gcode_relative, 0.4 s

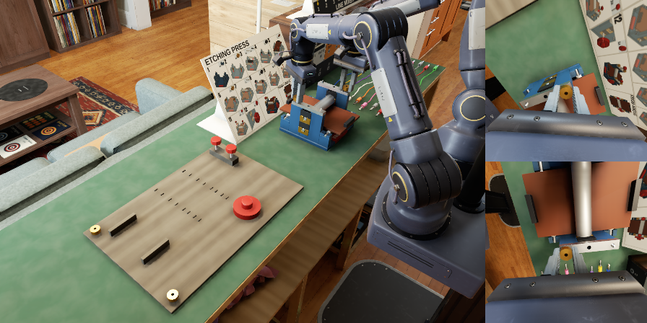R 448 -196 151, 0 0 -100, 100 -3 0, 22. L 538 -25 151, 0 0 -100, 88 -47 0, 24. Base. Camera -19 933 773, 49 -60 -64, -77 -64 1

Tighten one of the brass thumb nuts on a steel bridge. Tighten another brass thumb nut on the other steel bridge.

T1 G91 G1 X0.0 Y0.0 Z0.0 A-0.1 B0.0 C-50.5 S0.5
T2 G91 G1 X0.4 Y-0.7 Z-0.1 A-0.3 B0.2 C-50.3 S0.0
